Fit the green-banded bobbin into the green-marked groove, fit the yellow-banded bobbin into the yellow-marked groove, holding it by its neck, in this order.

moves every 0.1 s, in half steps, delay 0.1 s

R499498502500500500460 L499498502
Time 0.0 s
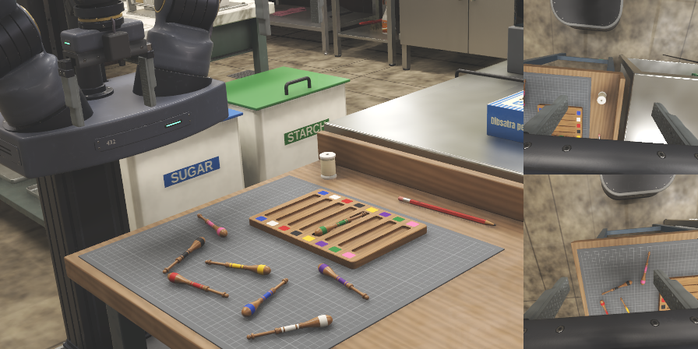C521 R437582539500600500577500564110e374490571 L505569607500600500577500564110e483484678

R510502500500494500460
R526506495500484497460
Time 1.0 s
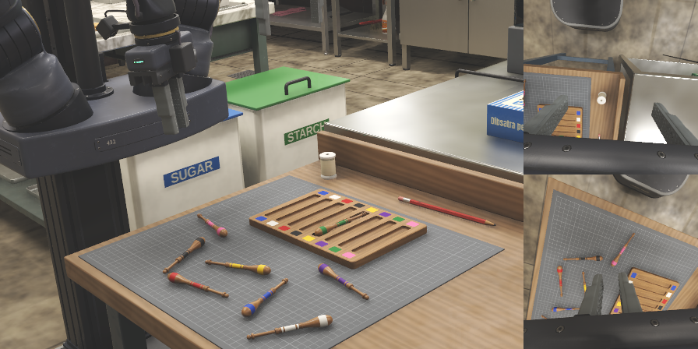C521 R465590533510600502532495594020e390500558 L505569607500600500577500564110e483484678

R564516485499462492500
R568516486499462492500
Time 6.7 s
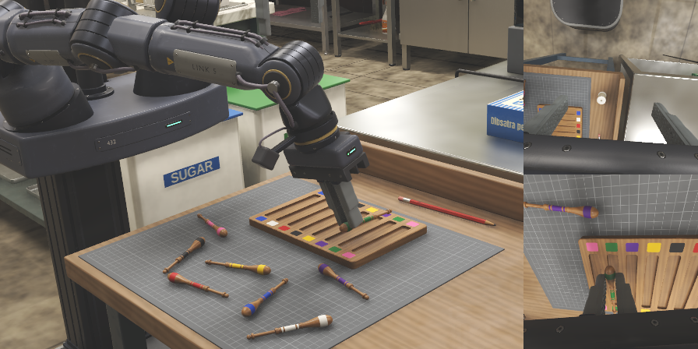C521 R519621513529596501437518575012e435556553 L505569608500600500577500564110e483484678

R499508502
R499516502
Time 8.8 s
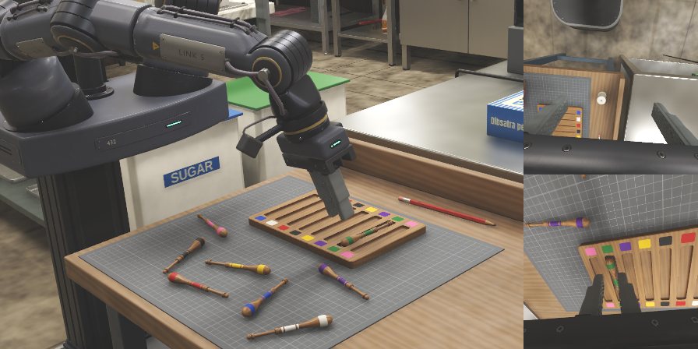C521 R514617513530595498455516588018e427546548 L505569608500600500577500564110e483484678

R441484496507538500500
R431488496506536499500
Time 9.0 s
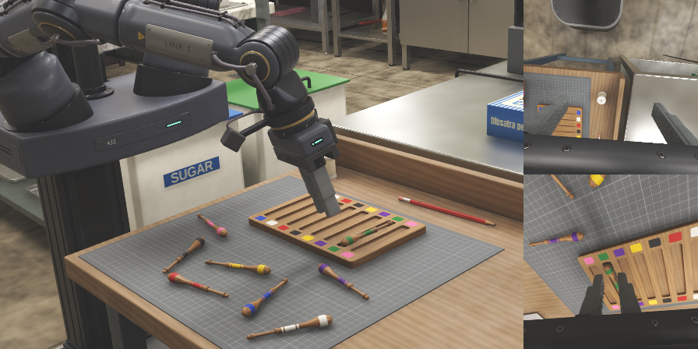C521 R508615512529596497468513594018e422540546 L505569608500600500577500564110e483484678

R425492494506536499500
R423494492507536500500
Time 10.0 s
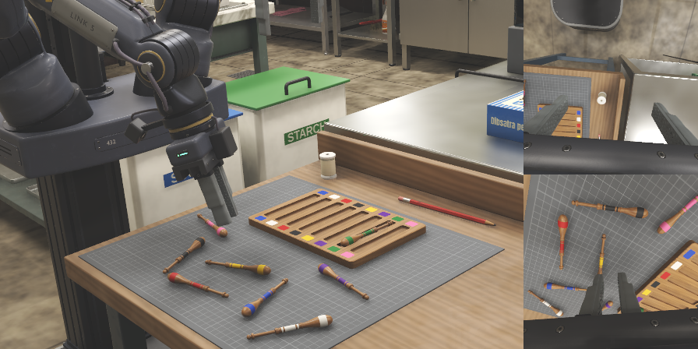C521 R474615508525596489534502594018e399518545 L505569607500600500577500564110e483484678

R467508498506530502500
R478504499502520501500
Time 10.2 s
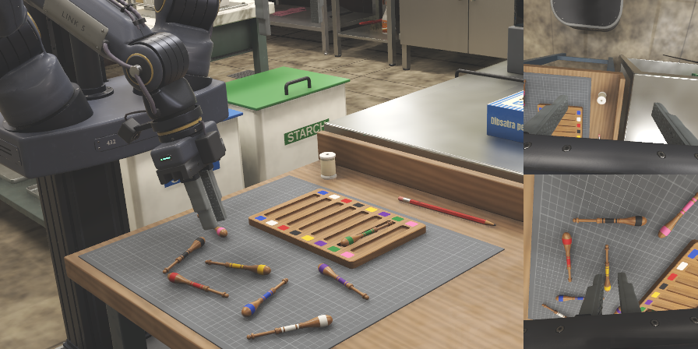C521 R470616508523597488544500590018e398516546 L505569607500600500577500564110e483484678

R492500501500508500500
R499498502
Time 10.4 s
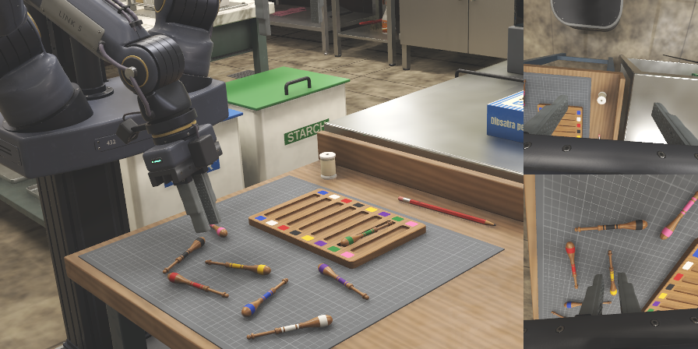C521 R469616508523597487548500588018e398516546 L505569607500600500577500564110e483484678

hold
hold
hold
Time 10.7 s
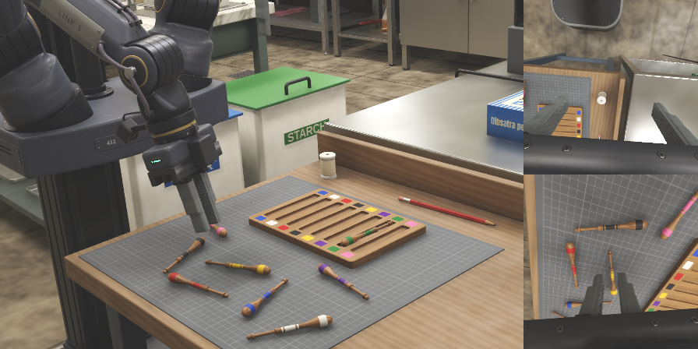C521 R469616508523597488547500588018e398516546 L505569607500600500577500564110e483484678

hold
R500498503
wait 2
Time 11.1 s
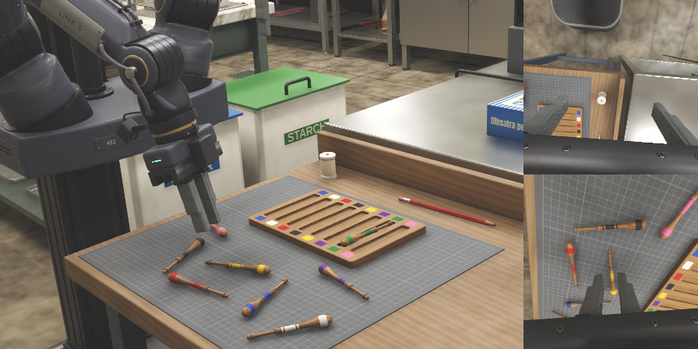C521 R470616508523597488547500588018e399516546 L505569607500600500577500564110e483484678

hold
R501512498500500500497
R504526498500500500497
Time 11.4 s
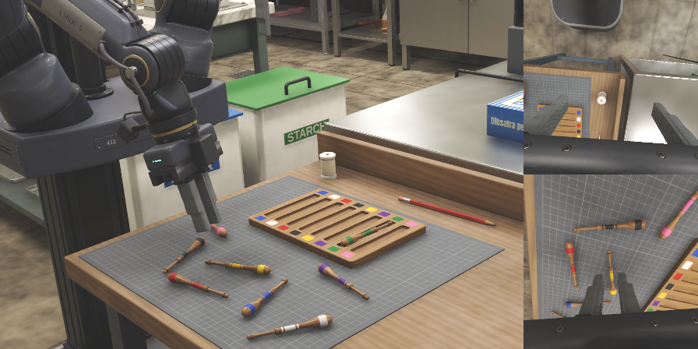C521 R470616508523597488547500588018e399516546 L505569607500600500577500564110e483484678

R504536498
R504534498
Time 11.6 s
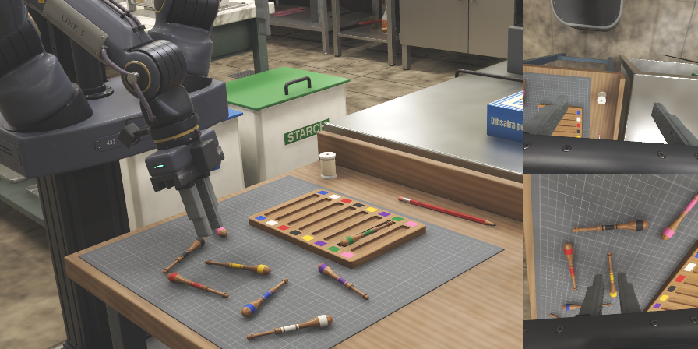C521 R470620508523597488547500588018e400519545 L505569607500600500577500564110e483484678

R504532498
R503528500
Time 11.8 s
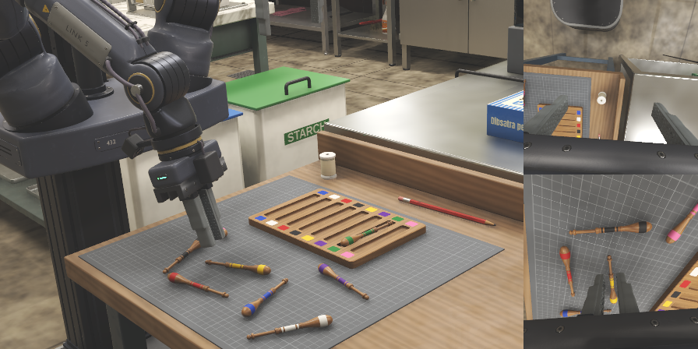C521 R471623507523597488547500588015e402521544 L505569607500600500577500564110e483484678

R502524501
R502518501
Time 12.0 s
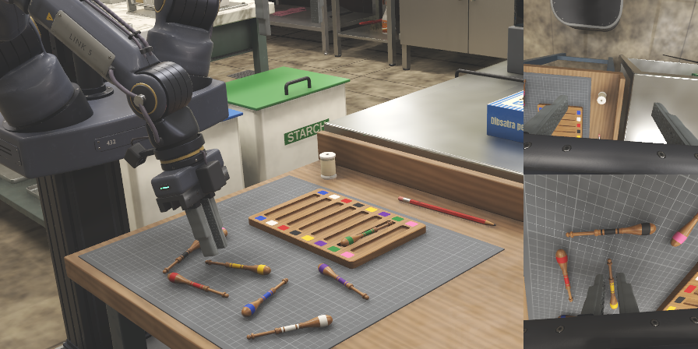C521 R471627507523597488547500588015e403523544 L505569607500600500577500564110e483484678

R499514502
R499510502
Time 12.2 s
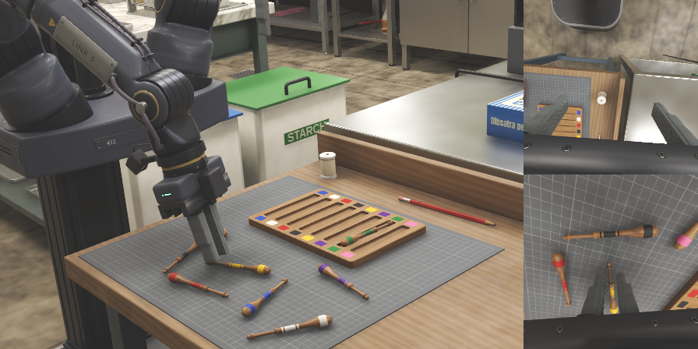C521 R471629507523597488547500588015e403524543 L505569607500600500577500564110e483484678

hold
hold
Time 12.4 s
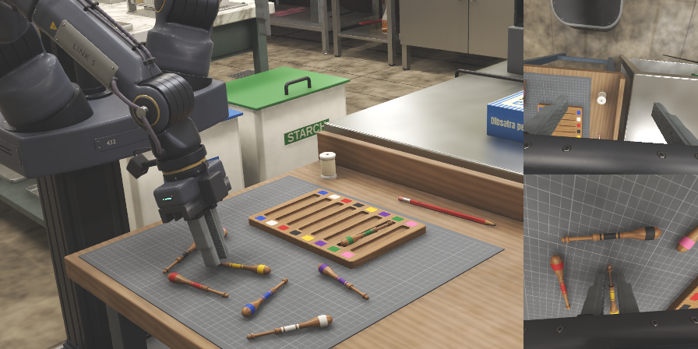C521 R471630507523597488547500588015e404524543 L505569607500600500577500564110e483484678

R499498502500500500485
hold
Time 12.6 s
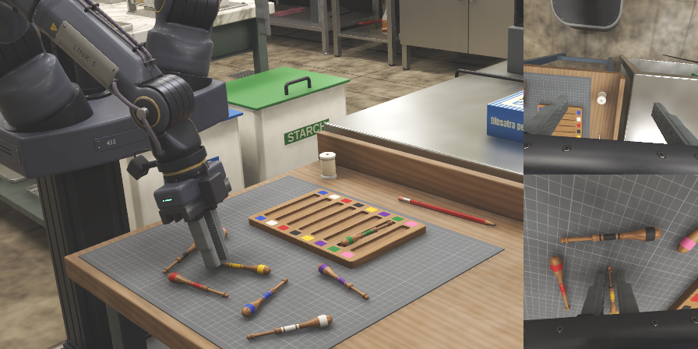C521 R471630507523597488547500588015e404524543 L505569607500600500577500564110e483484678

hold
hold
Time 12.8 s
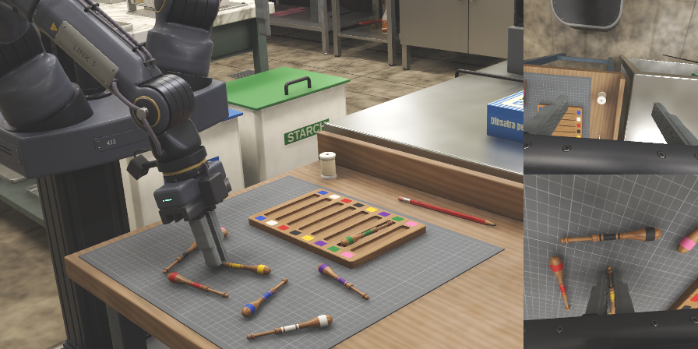C521 R471630507523597488547500588003e404524543 L505569607500600500577500564110e483484678

hold
hold
R499484502e492500497
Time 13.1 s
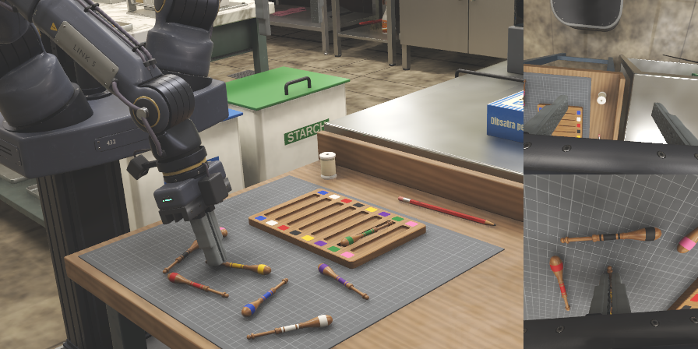C521 R471630507523597488547500588003e404524543 L505569607500600500577500564110e483484678

R502468501500498500500
R503454502500490500500
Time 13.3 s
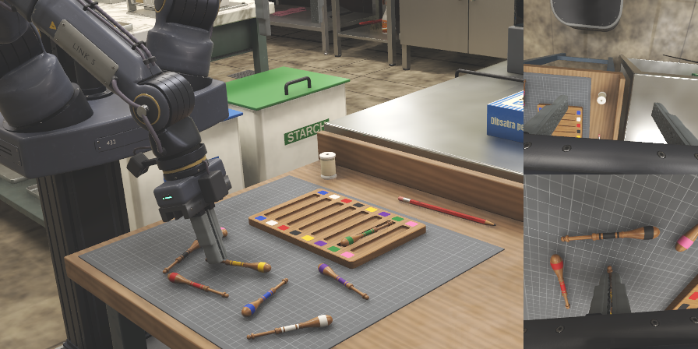C521 R472627507523597488547500588003e402523543 L505569607500600500577500564110e483484678

R508448503500480500500
R512454507500472500500
